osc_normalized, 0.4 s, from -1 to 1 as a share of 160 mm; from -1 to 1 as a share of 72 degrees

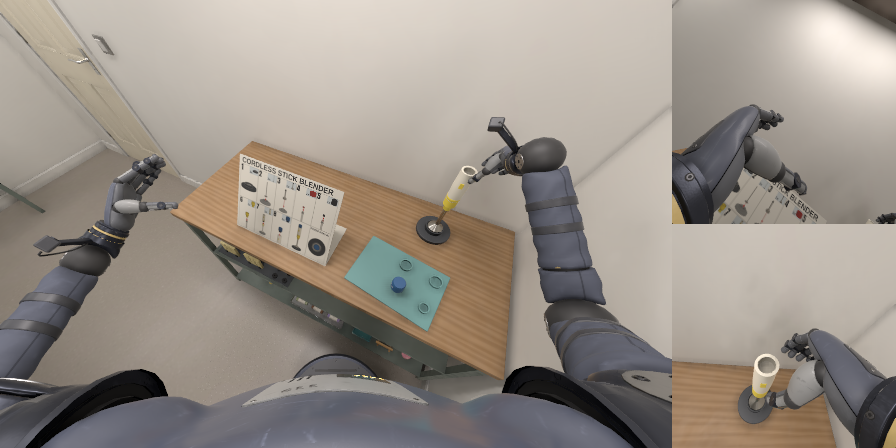R 623 -418 350, 32 22 -92, 69 -73 6, 69, tips 15 5 125, 21 89 126, 4 89 126, -12 89 121, -27 90 109. L 501 385 436, 43 -90 6, -80 -41 -43, 96, tips 15 12 123, 21 -106 124, 4 -106 125, -13 -107 122, -28 -104 102. Camera 122 -1 810, 57 0 -82, -1 -100 0

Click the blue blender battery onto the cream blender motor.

[-0.254, 0.280, -0.038, 0.015, -0.010, -0.066, -0.45, 0.000, 0.000, 0.000, 0.000, 0.000, 0.000, 0.000, 0.000, 0.000, 0.000, 0.000, 0.000, -0.002, 0.006, -0.002, 0.000, 0.000, 0.000, 0.000, 0.000, 0.000, -1.00, 0.000, 0.000, 0.000, 0.000, 0.000, 0.000, 0.000, 0.000, 0.000, 0.000, 0.000, 0.000, 0.000, 0.000, 0.000]
